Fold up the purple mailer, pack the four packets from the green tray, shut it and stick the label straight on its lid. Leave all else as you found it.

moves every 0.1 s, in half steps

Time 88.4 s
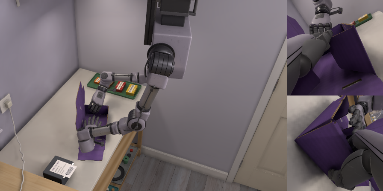C540 R446840610458590489502489401004t515540622i521558624m505559624r488561620l469562609e538773629 L454846565509586550507550413027t549394574i530357597m505347602r480355597l455377583e513771522

R501500504483492518500 Ll501502502
R501500504482492516500 Ll501502503
R501498504480492517500 Lt503502501
R501498502485494513500
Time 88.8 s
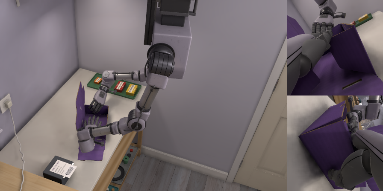C540 R446840610448582475511478403004t515540622i521558625m505559625r488561620l468564609e539773636 L454846565509586550507550413027t548394574i530357597m505347602r480355597l456378586e513771522

Lt503501501
L508512497t503501501
hold
Lt502501500
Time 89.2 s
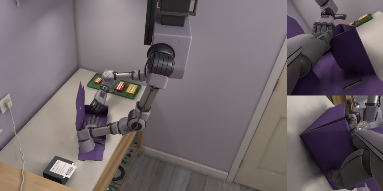C540 R446840610447581474512476404004t515540622i521558624m505559625r488561620l468564609e539773637 L454846565509586550507550413027t549394575i530357597m505347602r480355597l456379586e513771522

R501502502 Ll500500499
R501508502
R501512502
R501518502 Ll500500501
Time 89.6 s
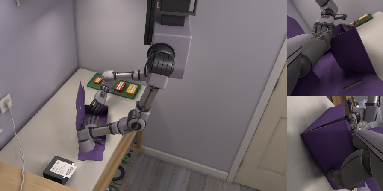C540 R446840610447580474512476404003t515540622i521558624m505559625r488562620l468564610e539773637 L454846565509586550507550413027t548394574i530357597m505347602r480355597l456378585e512770522

R503524501 Lt502500500l500499500
R503528501t504528485i499482492m500492496r500498500l500497499
R503530501 Lt502500500l501502502
R503530501 Lt502501500
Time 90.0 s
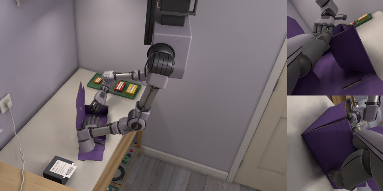C540 R446841610446580474511476404003t514540621i521558624m505559624r488562621l468565609e539773637 L454846565509586550506550413027t550394574i530357597m505347602r480355597l456379586e513770522

R503530501r500497499l500498500 Lt501500500
Lt501501500l500499498
R503530501 Lt501500500
Lt502501500l500498498
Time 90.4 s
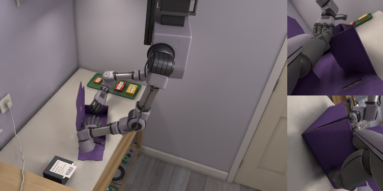C540 R446841610446580474510476403003t514541621i521558624m505559624r488562621l468566610e539773637 L454846565509586550506550413027t549394574i530357597m505347602r480355597l456378585e513770522

Lt504502500l500500501
R503530501 Lt503501500l500500501
Lt502501500
hold
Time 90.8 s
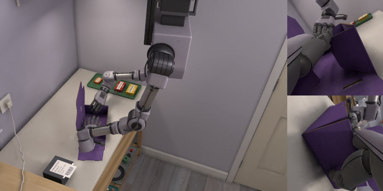C540 R446841610446580474510476403003t514541621i521558624m505560624r488562621l468566610e539773637 L453846565508586550506549413027t549394574i530357597m505347602r480355597l456377585e513770522

Ll501502502
R502530499 Lt502500501
R503526497504496499500 Lt502500501
R504520492513498494500 Ll500499498
R504516486516500490500 Lt501501500
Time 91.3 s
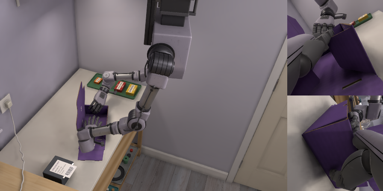C540 R446841610448582479510481402003t513541621i521558625m505560624r488562621l468565609e539773634 L454846565509586550506550413027t551394575i530357597m505347602r480355597l456379586e513771522

R505512484515504489500
R505514484509504490500
R506518485504502494500l500498500 Lt505502500
R508524491 Lt505502500
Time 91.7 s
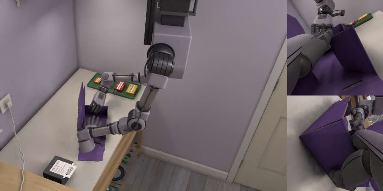C540 R446841609451586486506488401003t513541621i521558625m505559624r488561620l468563609e539773629 L453846565509586550506550414028t549395574i530357597m505347602r480355597l456378584e513771522

R508528491 L509508495
R508530491l500497499 L510496486t503501500
R508528491 L511482477
L507472470
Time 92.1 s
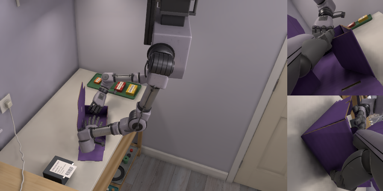C540 R446842609451586486506488401003t512541621i521558625m505559624r488561620l469563609e539773629 L454846564509586550507550414029t553396574i530357597m505347602r480355597l456378584e514771521

R508524491l500499500 L502464468500498500500l500500501
L504454454501498502500t501499500
L508442436t501500500
L509434421499500504500t501500500
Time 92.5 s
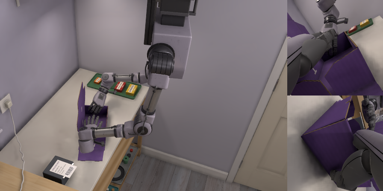C540 R446842609451586486506488401003t512541621i521558625m505559624r488561620l469563609e539773629 L455835555508586550507550414029t555396574i530357597m505347602r480355597l456378585e521772513

L511432418500500506500t501500500
L511434418502500506500
L511432418502500506500
L508452442t501500500
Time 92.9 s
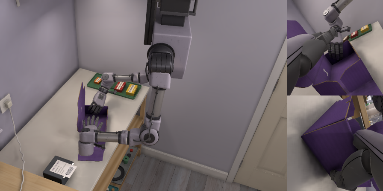C540 R446842609451586486506488401003t512541621i521558625m505559624r488561620l469563609e539773629 L456821539504586550505550414029t556396574i530357597m505347602r480355597l456378585e529768495

L504480473501500502500
Lt499500500
Lt497499500
hold
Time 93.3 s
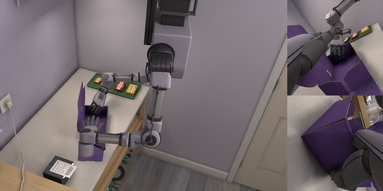C540 R446842609451586486506488401003t511541621i521558624m505559624r488561620l469563609e539773629 L456819536503586551505551414029t556396574i530357597m505347602r480355597l456378585e530767492

Lt499500500
hold
L502502493
Lt501500500
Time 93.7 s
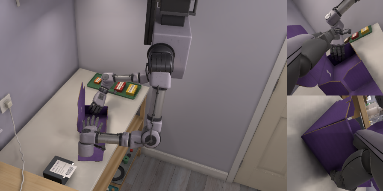C540 R446842609451586486506488401003t511541621i521558624m505559624r488561620l469563609e539773629 L456819536503586551505551414029t555396574i530357597m505347602r480355597l456378585e529767492

hold
hold
Lt501500501i500501501
Lt514512507i499507507m500511510r500503504
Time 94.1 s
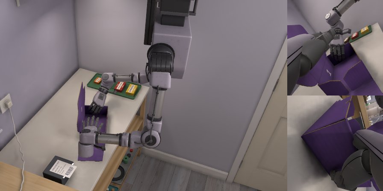C540 R446842609451586486506488401003t511541621i521558624m505559624r488561620l469563609e539773629 L456819535503586551505551414029t556396574i530357597m505347602r480355597l456378585e529767492

Lt522538524i498519517m500557524r503533521l503512511
Lt508568541i496530523m500597501r508582514l511551518
Lt471588544i497529519m500591467r508597473l516579493
Lt441581526i497521511m500551450r505567451l513567463
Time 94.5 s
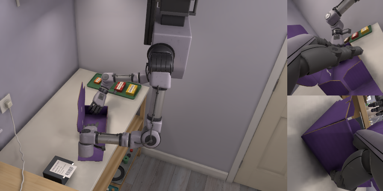C540 R446842609451586486506488401003t511541621i521558624m505559624r488561620l469563609e539773629 L456819535503586551505551414031t569460615i527385620m505442607r488437611l467430602e529767492

Lt453549509r501523457l506533461
Lt476525498
Lt489509498r500500493l500501494
Lr500500497l500500495
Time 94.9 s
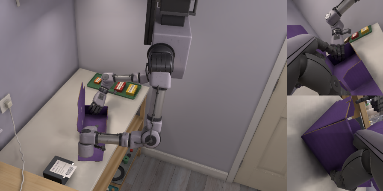C540 R446842609451586486506488401003t511541621i521558624m505559624r488561620l469563609e539773629 L456819535503586551505551414070t521511624i526395624m505457575r489460568l473463563e529767492

hold
L501506491496498499500t497495501i499507501
L499520479492494501500t499491501i499511501
L496532470490492501500t500488501i499512501
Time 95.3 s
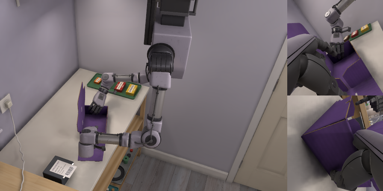C540 R446842609451586486506488401003t511541621i521558624m505559624r488561620l469563609e539773629 L456820534502587549506548413064t515508624i525402625m505457575r489460566l473463559e530766491

L494536464487490500500t500489500i499511497
L492536465487490500500i499510492
L492534465488490502500i500510488
L493534466488492502500t500498496i500509487
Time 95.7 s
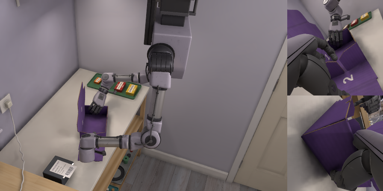C540 R446842609451586486506488401003t511541621i521558624m505559624r488561620l469563609e539773629 L454828527499591542512542410044t515496625i524417618m505457575r489460566l473463559e529766490

L495532468487492500500t500495492i500504493
L496530476487492500500t500492488i500504496
L497530478490492501500t500490487i500502499
L498530482490492501500t500493497i500503499
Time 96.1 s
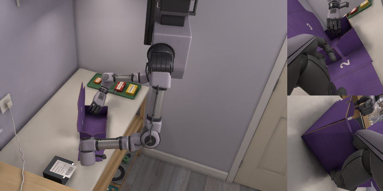C540 R446842609451586486506488401003t511541621i521558624m505559624r488561620l469563609e539773629 L453835522496594534517534408032t515487613i524424610m505457575r489460566l473463559e529766491

L498528482490492501500t500492502i499508498m500500497r500500498l500499498
L500526487492494501500t500499497i500499500m500500499r500499500l500499500
L501526489494496500500t500499498i500501500
L501520491494496500500t500502496i500496501m500500501r500500501l500500501
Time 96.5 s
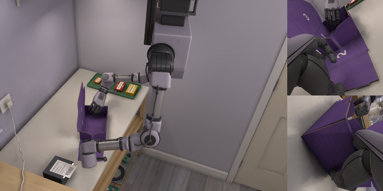C540 R446842609451586486506488401003t511541621i521558624m505559624r488561620l469563609e539773629 L452840519495596529521529407026t515482610i523426609m505457573r489459566l473462559e528767492

Lt500501498m500500501
hold
hold
hold
L503510497
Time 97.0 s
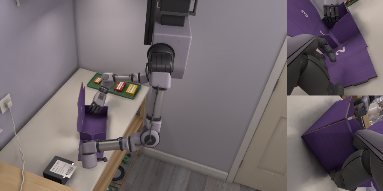C540 R446842609451586486506488401003t511541621i521558624m505559624r488561620l469563609e539773629 L452842519494596527522528407028t515483609i524424610m505457574r489460566l473462559e529767493

L504520494
L503522495500498500500
L502520493
L503514495
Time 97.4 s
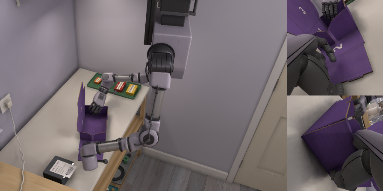C540 R446842609451586486506488401003t511541621i521558624m505559624r488561620l469563609e539773629 L452846519494596527523528407027t516483608i524424610m505457574r489460566l473462559e527767494

L503510497
L503508503
L503508509
L504506513
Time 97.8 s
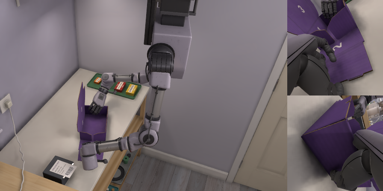C540 R446842609451586486506488401003t511541621i521558624m505559624r488561620l469563609e539773629 L452846519494596526523527406027t516483607i524424610m505457574r489460566l473462559e527768495

L503504516t499501502
L504496511
L504488511
L503480509
